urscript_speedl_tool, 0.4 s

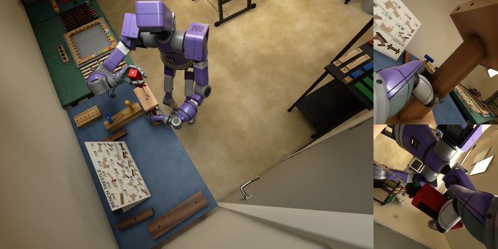R -262 801 566, 97 -2 -26, 26 -4 97, 13, tips 16 23 124, 21 55 126, 5 47 122, -12 47 121. L -325 1196 591, -51 16 85, 86 12 49, 13, tips 15 -24 124, 21 -52 126, 4 -51 125, -12 -50 119. Base. Camera 2111, -6 93 36, 100 6 0

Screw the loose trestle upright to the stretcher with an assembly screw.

speedl(in_tool([-0.040, 0.001, 0.001, 0.00, 0.00, 0.00]), a=5) # right
rq_move(255) # right
set_thumb([0.000, 0.000, 0.000]) # right
set_index([0.000, 0.000, 0.000]) # right
set_middle([0.000, 0.000, 0.000]) # right
set_ring([0.000, 0.000, 0.000]) # right
speedl(in_tool([0.000, 0.000, 0.000, 0.00, 0.00, 0.00]), a=5) # left
rq_move(255) # left
set_thumb([0.000, 0.000, 0.000]) # left
set_index([0.000, 0.000, 0.000]) # left
set_middle([0.000, 0.000, 0.000]) # left
set_ring([0.000, 0.000, 0.000]) # left
set_base([0.000, 0.000, 0.000])
